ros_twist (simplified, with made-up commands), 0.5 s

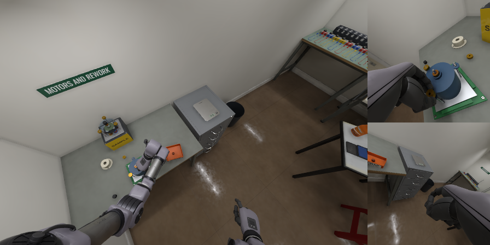R 231 -251 246, 0 -1 -100, 100 0 0, 0, tips 32 78 94, 26 110 121, 5 41 64, -11 37 59, -27 36 54. L 322 330 112, 0 0 -100, 86 -50 0, 17, tips 15 -32 125, 22 -63 125, 5 -64 126, -12 -43 56, -28 -40 51. Base. Camera 223 21 1019, 47 15 -87, 31 -95 0

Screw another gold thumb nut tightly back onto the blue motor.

right_twist: {linear: {x: 0.000, y: 0.000, z: 0.000}, angular: {x: 0.00, y: 0.00, z: 0.00}}
right_gripper: {position: 0.000}
right_thumb: {thumb_x: 0.000, thumb_y: 0.000, thumb_z: 0.000}
right_index: {index_x: 0.000, index_y: 0.000, index_z: 0.000}
right_middle: {middle_x: 0.000, middle_y: 0.000, middle_z: 0.000}
right_ring: {ring_x: 0.000, ring_y: 0.000, ring_z: 0.000}
right_little: {little_x: 0.000, little_y: 0.000, little_z: 0.000}
left_twist: {linear: {x: -0.002, y: 0.002, z: -0.010}, angular: {x: 0.00, y: 0.00, z: -0.03}}
left_gripper: {position: 0.002}
left_thumb: {thumb_x: 0.003, thumb_y: 0.003, thumb_z: 0.001}
left_index: {index_x: 0.002, index_y: -0.002, index_z: 0.000}
left_middle: {middle_x: 0.000, middle_y: -0.002, middle_z: 0.001}
left_ring: {ring_x: 0.000, ring_y: 0.000, ring_z: 0.000}
left_little: {little_x: 0.000, little_y: 0.000, little_z: 0.000}
cmd_vel: {linear: {x: 0.000, y: 0.000}, angular: {z: 0.000}}
